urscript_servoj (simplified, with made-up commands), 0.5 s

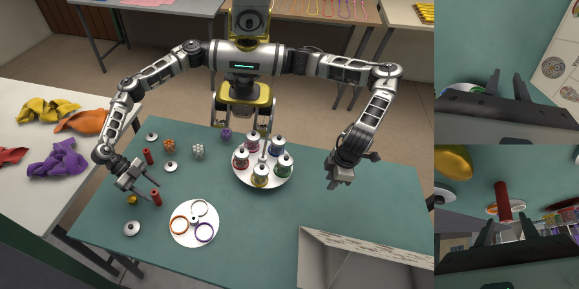R joints 77 45 -83 52 -45 70 -83, 590 -255 87, 18 74 -64, -97 23 0, 52. L joints 112 56 -116 89 -78 83 -63, 480 340 132, 0 0 -100, 100 -3 0, 29. Torso joints 339. Base. Camera 967 53 832, -64 -13 -76, -18 98 -2
right: servoj([1.3394, 0.7937, -1.4548, 0.9044, -0.7917, 1.2185, -1.4541])
right: rq_move(134)
left: servoj([1.9590, 0.9851, -2.0315, 1.5469, -1.3540, 1.4472, -1.0999])
left: rq_move(187)
set_torso([0.339])
set_base([0.000, 0.000, 0.0000])

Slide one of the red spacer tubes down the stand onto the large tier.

right: servoj([1.3178, 0.7832, -1.4519, 0.8881, -0.7900, 1.2100, -1.4737])
